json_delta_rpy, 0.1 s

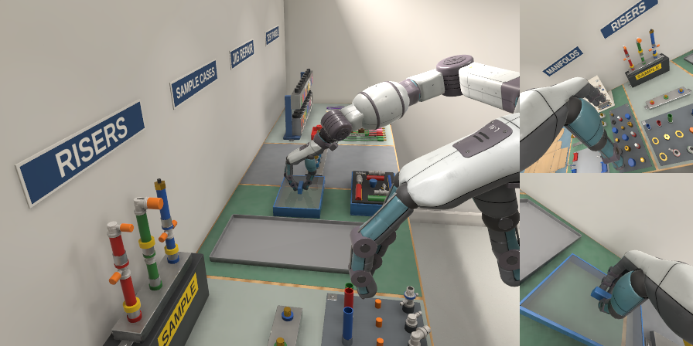R 713 -564 59, 4 -1 -100, 99 -14 4, 14, tips 21 37 153, 34 71 155, 9 71 155. L 584 418 445, 0 0 -100, -100 0 0, 119, tips 22 14 152, 30 -130 154, 6 -130 154. Base. Camera 722 761 714, 9 -91 -41, -100 -7 -6

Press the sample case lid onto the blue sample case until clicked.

{"right": {"grip": 0.00, "thumb": {"thumb_x": 1.6, "thumb_y": 11.6, "thumb_z": -5.3}, "index": {"index_x": -1.4, "index_y": -5.3, "index_z": -2.3}, "middle": {"middle_x": -0.2, "middle_y": -6.1, "middle_z": -2.9}}}
